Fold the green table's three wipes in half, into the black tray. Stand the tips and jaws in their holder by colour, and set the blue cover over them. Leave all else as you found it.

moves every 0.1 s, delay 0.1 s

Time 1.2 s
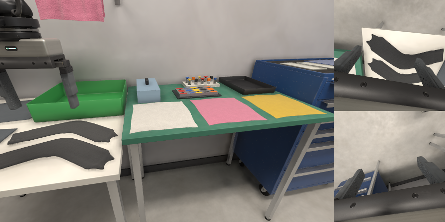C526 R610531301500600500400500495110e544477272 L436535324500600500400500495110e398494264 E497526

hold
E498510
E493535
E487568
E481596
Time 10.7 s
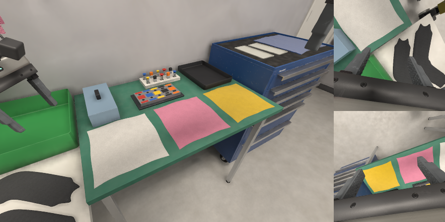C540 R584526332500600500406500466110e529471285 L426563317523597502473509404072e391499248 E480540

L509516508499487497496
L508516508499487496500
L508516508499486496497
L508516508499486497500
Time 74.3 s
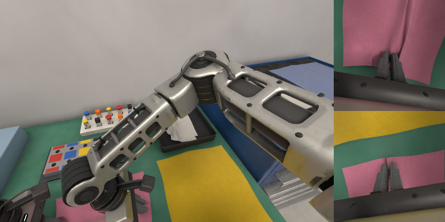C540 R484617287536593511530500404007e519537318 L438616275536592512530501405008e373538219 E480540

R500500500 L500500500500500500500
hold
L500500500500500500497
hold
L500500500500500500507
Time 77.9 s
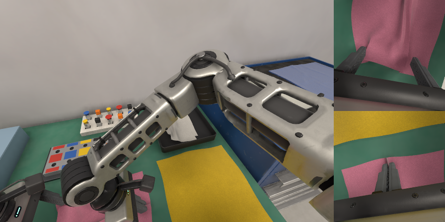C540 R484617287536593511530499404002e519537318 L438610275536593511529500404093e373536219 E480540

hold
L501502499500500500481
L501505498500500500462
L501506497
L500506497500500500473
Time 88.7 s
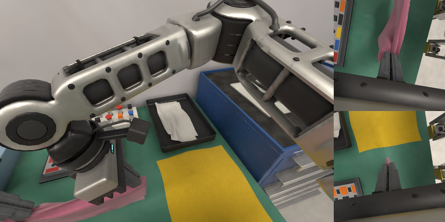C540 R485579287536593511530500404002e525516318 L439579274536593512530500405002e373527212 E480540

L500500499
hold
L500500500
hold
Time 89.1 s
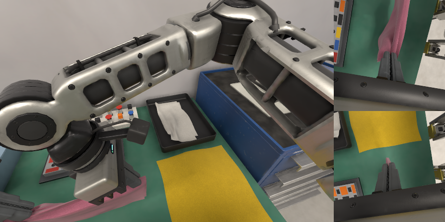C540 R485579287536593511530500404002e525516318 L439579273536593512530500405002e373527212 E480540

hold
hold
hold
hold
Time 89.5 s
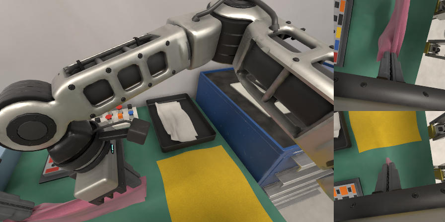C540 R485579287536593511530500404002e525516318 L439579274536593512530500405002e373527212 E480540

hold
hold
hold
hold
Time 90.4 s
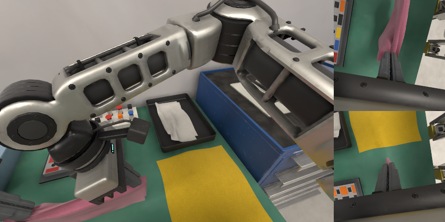C540 R485579288536593511530500405002e526516318 L439579274536593511530500405002e373527213 E480540

R504493522500494500500e513483499 L507493512499494499500
R505491528500492500500e516487501 L510491516499492499500
R506491532500491500500 L511491518499492499500
R507492533501491500500 L513492519498491499500
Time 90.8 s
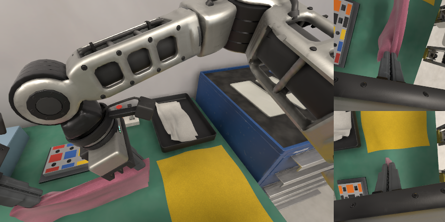C540 R486576299535593514540499408002e534511319 L442576280536593513540498408002e374524221 E480540

R507493533501491500500 L514493519498491499500
R507494533501491500500 L515494518498491499500
R507495533500491500500 L516495519498490499500
R508496533500490500500 L517496519498490499500
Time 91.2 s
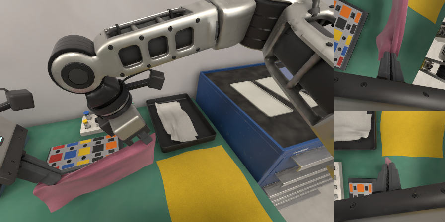C540 R489573311532593519550500414002e540511320 L448573287535593514550494414002e376521230 E480540

R510497533500489500500 L518496519498490498500
R510497533501490500500e519498501 L519497519498490498500e512490524
R510497533501490500500 L521497519498490498500e514489525
R510497533501490500500 L522498520498490498500e515492526
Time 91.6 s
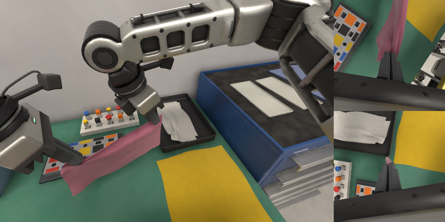C540 R494571328529593524564500423002e550511321 L457571297535592517564490424002e382516244 E480540

R511499533500489500500 L522499520498490498500e517493526
R511500533500489500500 L523499520498489497500
R511500533500489500500 L524499521498489497500
R511500533501489500500 L525500522498489497500
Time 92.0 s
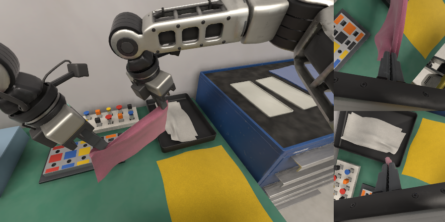C540 R498571342524593528576500435002e557512322 L467571306535592519575485436002e390514256 E480540

R512500533501489500500 L526500522498489497500
R512500532500489500500 L526500521498489496500
R511500531500489500500 L526500521498489496500
R509500530501489500500 L525500521498489496500
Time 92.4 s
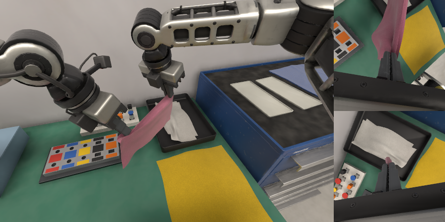C540 R503571355520593531584500446002e562514322 L477571314536591522583479448002e397513263 E480540

R509500529501489500500 L525500521498489496500
R509500528501489500500 L525500520498490496500e523497516
R508500526501489500500 L524501519499490496500
R507501525501490500500 L524501519499489495500
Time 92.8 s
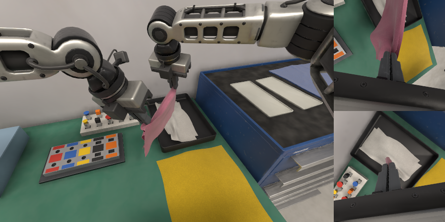C540 R507571369514593535593500463002e566517322 L490571324538589525589472464002e410512273 E480540

R507501525501490500500 L523501519499489495500
R507501524501489500500 L523501519499489495500
R507501523502489500500 L523502519499489496500
R507501522502489500500 L524502519499490495500
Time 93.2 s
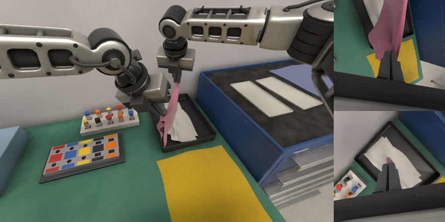C540 R510572380508592538598500479002e568519322 L500572333539587530592465480002e420513279 E480540

R507502522501489500500 L524502519499490495500
R506503521500490500500 L524502519500489495500
R506503520501490500500 L524502519500489495500
R506503519501489500500 L523503518500490495500
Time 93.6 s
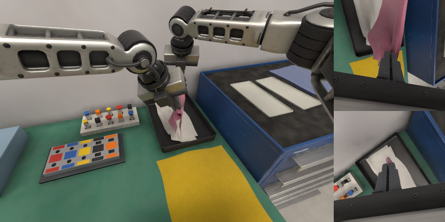C540 R513573389502592539600500494002e568521322 L511573341540584535591458495002e431515283 E480540

R506503518501489500500 L522504518500490495500
R505503517501490500500 L522504518501489495500
R505504517501490500500 L522504518501489495500
R504505516501489500500 L522505518501490494500
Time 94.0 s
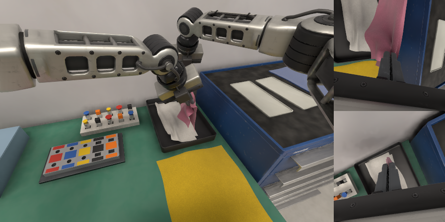C540 R516574396497592540600500508002e568523322 L520574348540582541588453508002e439517285 E480540

R504505515501490500500 L520506518501490494500
R503506512500491500500 L518505516502491495500
R503505510500492500500 L515504513502492496500
R502503507501494500500 L511504509501494497500
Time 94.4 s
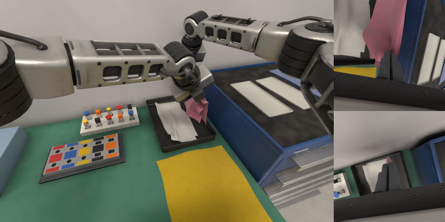C540 R518576402491592539597500523002e566526323 L529576356540578548582446520002e450521286 E480540

R501502504 L506503506500497498500
R500501502500499500500 L502501502500499499500
hold
hold
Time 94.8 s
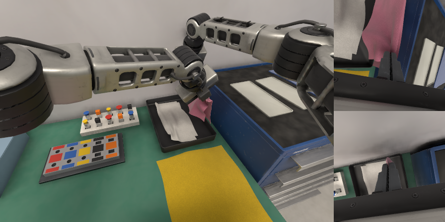C540 R518577405488591539596500529002e565527323 L532577359540576551578443524002e455523286 E480540

L500500500
hold
hold
hold
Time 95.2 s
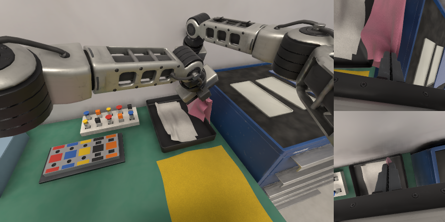C540 R518577405488591539596500529002e565527324 L532577359540576551578443524002e455523286 E480540

hold
hold
hold
hold
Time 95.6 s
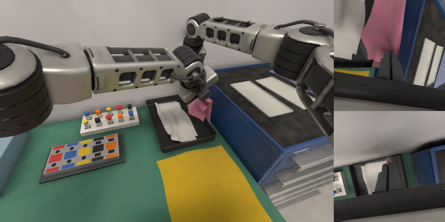C540 R518577405488591539596500529002e565527324 L532577359540576551578443524002e455523286 E480540

hold
hold
hold
hold
R501500501 L501502500
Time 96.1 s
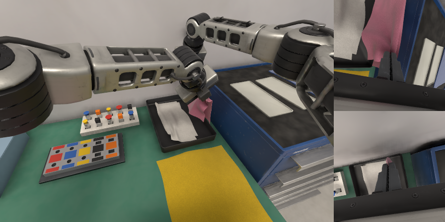C540 R518577405488591539596500529002e565527324 L532577359540576551578443524002e455523286 E480540

R502501501 L501504501500500499500
R502504501 L502508501
R503506501 L502512501500500498500
R504507501 L503515502501500497500
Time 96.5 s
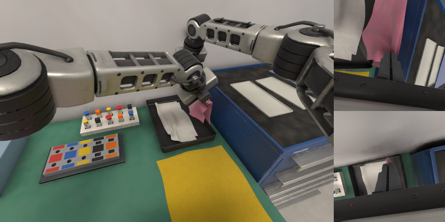C540 R519579405488591539596500529002e566528324 L533581359541575551578441524002e455526286 E480540

R503508501 L503516502501500497500
R502508501 L502516501501500497500
R502508501 L502515501501500497500
R502509500 L502515501501500498500
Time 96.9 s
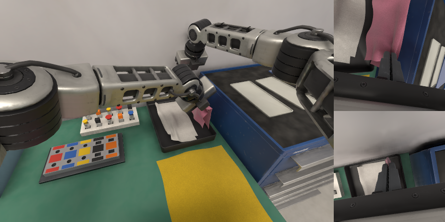C540 R520582405488591539596500529002e566529323 L534587360544573552575438523002e455529286 E480540

R501510500 L501515500501500498500
R500510500 L501514500501500497500
R499509500 L500513500500500497500
R495510499e496500501 L497513499e496510500
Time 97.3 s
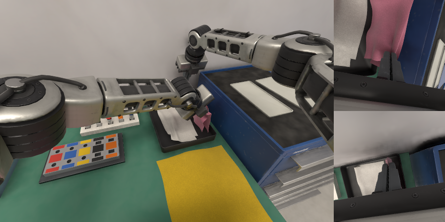C540 R521586405488591539596500529002e566531324 L534593360547570553573435522002e455533286 E480540

R491511498500499499500 L494513499500500501500e495509500
R488509497501500498500 L491511498499500502500e494505500
R488508496 L490508496499500503500e494500501
R486507496500500499500 L488506495499500504500
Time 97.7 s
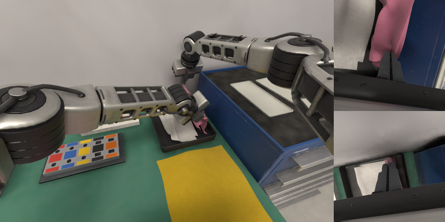C540 R516590404490591540596498529002e563532324 L531598359545572553574437523002e453537287 E480540

R486507496500499499500 L485505495498500505500
R486506496501500498500 L483504495498500505500
R486506496 L484504494498500505500
R486506496501500499500 L484504494498500505500
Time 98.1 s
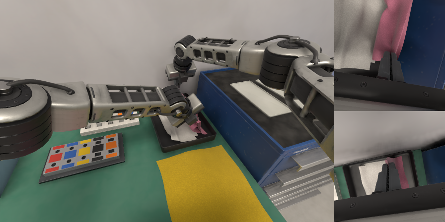C540 R511593402492591540596496529002e560533325 L525600357540576552578442524002e449535287 E480540

R487507496501499499500 L485504495498500504500
R488508496501499498500 L486504495499500504500
R488509496 L487505495499500504500
R488510497501500499500 L488505496498500504500
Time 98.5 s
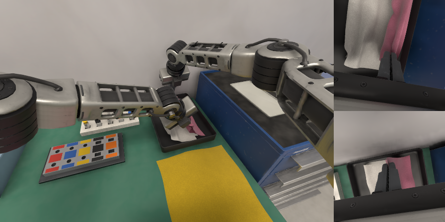C540 R504597400494591541595493530002e555535325 L518602355535579550582449525002e445532287 E480540

R488511497501500499500 L488506496498500504500
R489511497501500498500 L488506496499500504500
R489510497501500498500 L488506496499500504500
R489510496501500498500 L489505496499500504500
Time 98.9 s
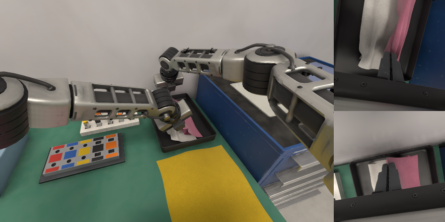C540 R499601399496591542595490529002e551537325 L512605353530582548585454526002e443531287 E480540

R489511496502500498500 L489506496499500504500
R489511497502500498500 L488507496498500504500
R489510497501500498500 L488507496498500504500
R490510497501500498500 L489508496499500504500
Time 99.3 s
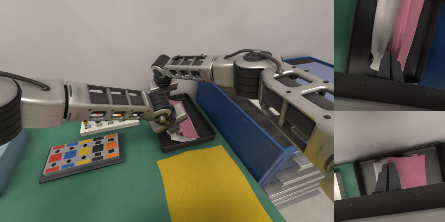C540 R494606397499590544595487529002e546539325 L507608351525585546587460527002e441531287 E480540

R490511497502500498500 L490508496499500504500
R491510498502500498500 L490507497499500503500
R491508497501499498500 L491506497499500503500
R494506498 L494505498
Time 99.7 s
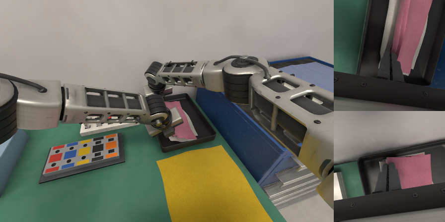C540 R490610396501589546594483529002e541542324 L503611350520587545589465527002e439531286 E480540

R497504499501500499500 L497503499499500502500
hold
hold
R500500500
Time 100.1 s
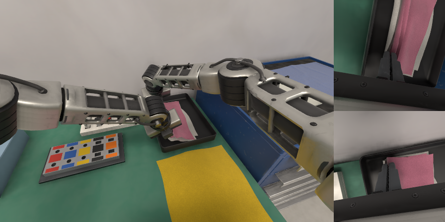C540 R489611396502588547594482529002e540542324 L502611350519587545590466528002e440531287 E480540

hold
R500500500499500500510 L500500500500500499510
R500500500499500500507 L500499500500500500507
R499499500500500500504 L499499500500500500506
R499499500 L500499500
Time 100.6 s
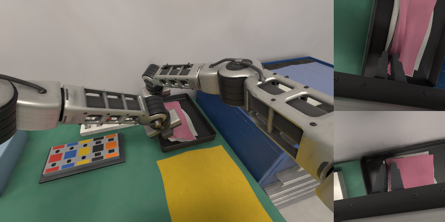C540 R489611396502589546594483529015e539543324 L502611350519587545590466528015e439531286 E480540

R498499500500500500509e498495499 L499499499500500500509
R498499499
R499497499500500500504 L499498500500500500504
R498495499 L498494499
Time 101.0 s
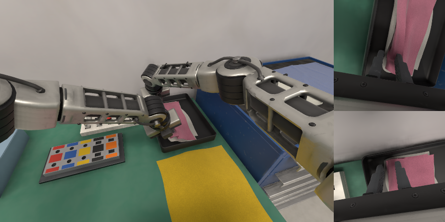C540 R489611395502589546594483529028e539541324 L502611349519587545590466528028e439531286 E480540

R497490498500500500508 L497489497500500500508
R496482493500501501500 L494483493500502501500
R498476490499503502506 L490477489500504503506e488477496
R501474485497504504500 L487474484499506505500
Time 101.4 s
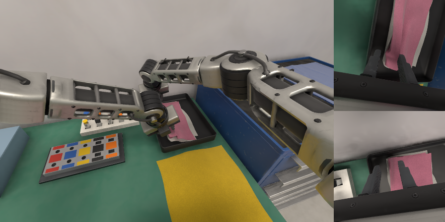C540 R487604393502589546595484527042e541537324 L499604346519588544591468525042e435524285 E480540

R505474481496505505506 L484474479499508506506
R511475477496505506500 L482475474499510506500
R515478474496505506505 L481477471499510506505
R520482473496505505500 L480482469498509506500
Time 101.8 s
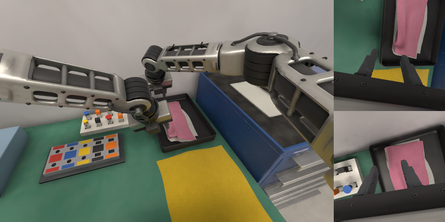C540 R492593383497591541598494521053e555530325 L491593336517590541596476512053e425513281 E480540

R523487474496504504500 L482487470498508505500
R519492480497503503500e528491495 L486492477499506504500
R513496487497502502500 L491496485499503503500
R507499494498501501500 L495499492
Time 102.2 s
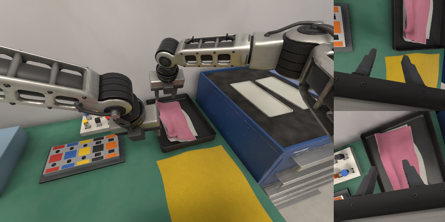C540 R499588374494593537599499516053e567526323 L485588325515591538598482504053e419507276 E480540

R503500499499501500503 L499500498500501500503
R500500500500500500500
hold
L500500500
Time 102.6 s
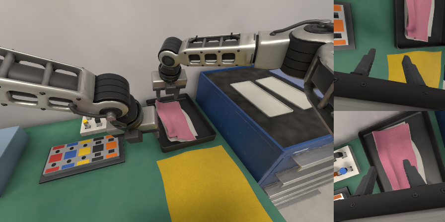C540 R500588374494593537599500516056e568526323 L485588325515591538598482503056e418507275 E480540

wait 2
R500501499 L500500498500501501500
R501501498 L501500496500503501497e501496499
R503501495499499500500 L502500492500507501500e499496498
R504502492498498500500 L503501489500511501500
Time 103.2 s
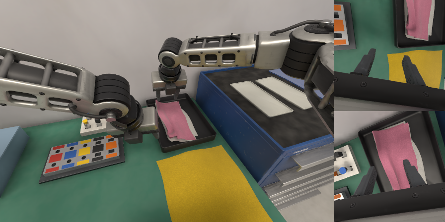C540 R500589373494593537599500516056e568526323 L485588324515591538599483500053e418506275 E480540

R505503490 L503501486500513502500
R505504489498499499503 L504501485501515502500
R506504489498498499500 L505500485501516502500
R506504489498498500500 L505501485500516502496
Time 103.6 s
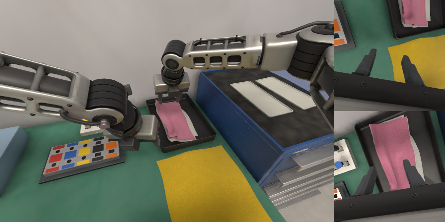C540 R502590369494594534598500518059e571526322 L486589318520591535597486482053e416506274 E480540

R505505490498498500500 L505501485500515502500
R505506490498498499500 L504501485501515502500
R505506490498498499500 L504501486501515502500
R505506490498498500503 L505501487501515502497e501498499
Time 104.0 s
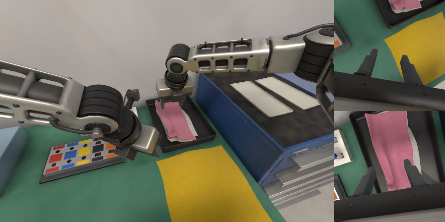C540 R505592365493595532598500521059e574527321 L488589312525592531591489459049e414506273 E480540

R505506490498498500500 L506502486500516502500
R505506490498498500500 L505502487501516503500
R504507491497498499500 L505501488501515502500
R504508491 L506501488501515501500
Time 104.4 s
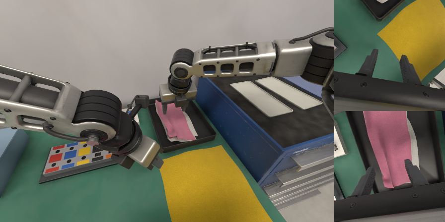C540 R507594360493596529597500524062e577528320 L491590306528592526579493439046e414505273 E480540

R504508491498499499500 L506502489501515501500
R505508491498499500500 L507502489501516501496
R505509492497499500500 L508502489501516501500
R504510492497498499500 L508503489502515501497
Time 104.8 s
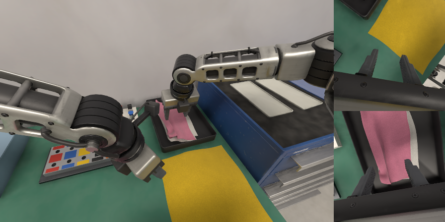C540 R509598356493597525597500526062e580530319 L494590300532593520560496420042e414507274 E480540

R504510492 L509503490502515501500
R504510492498499499500 L509502491501515501500e504501503
R504510493498499500500 L508502492501514501500
R503509494498499500500 L507502493501512500500
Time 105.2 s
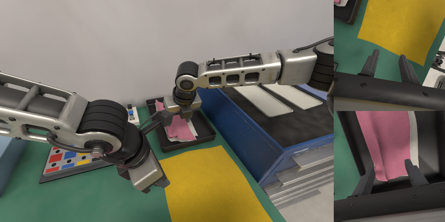C540 R511602353494597522596500528062e580531319 L497591296535593515543499410041e415508275 E480540

R502506495 L505502495500508500500
R501504497 L502501498500505500500
R501506499 L501500499
R500508500e497500501
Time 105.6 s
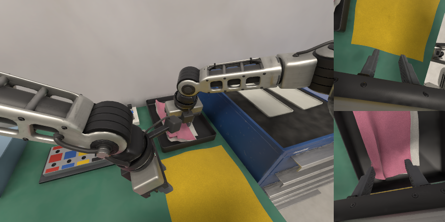C540 R512605351494598520596500529062e581532319 L499592294536593511530500405041e416510276 E480540

R500509501500499500500
R500508501
R500509500 L500500500
R499509500
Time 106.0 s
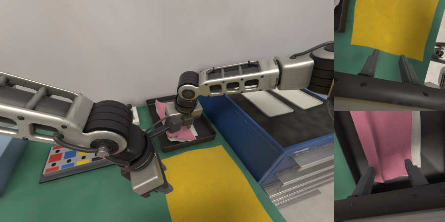C540 R512609351494598520596500530062e580533319 L499592294536593511530499404041e416510276 E480540

R500510499
R500510499
R500509500
R500508501
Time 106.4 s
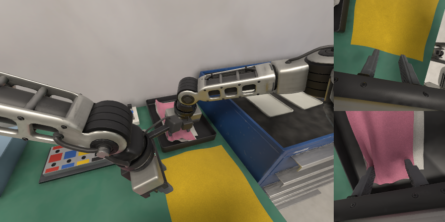C540 R512613351494598520595500530062e580535319 L499592294536593511530500404041e416510276 E480540

R501506500
hold
hold
hold
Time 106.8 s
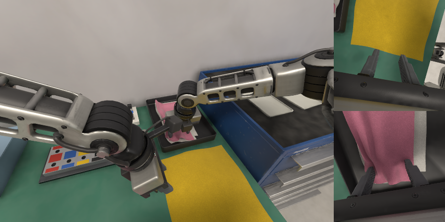C540 R512615351493598520596500530062e580536320 L499592294536593511530499405041e416510276 E480540

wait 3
R500502500
R500503500
hold
R500503500500500499504
hold
R501503500499500500508
R502503501
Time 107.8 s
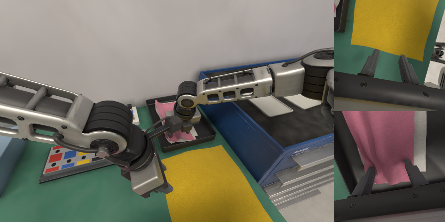C540 R512615351493598520596500530062e580536320 L499592294536593511530500405041e416510276 E480540

R503503501500500499513
hold
R502502500500500500504
R503502500
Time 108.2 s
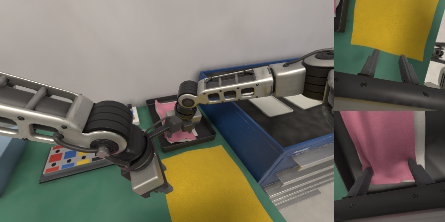C540 R512615351493598520596501529079e580536319 L499592294536593511530499405041e416510276 E480540

R503502500500500499504
R503502501
R502502501500500500504
hold
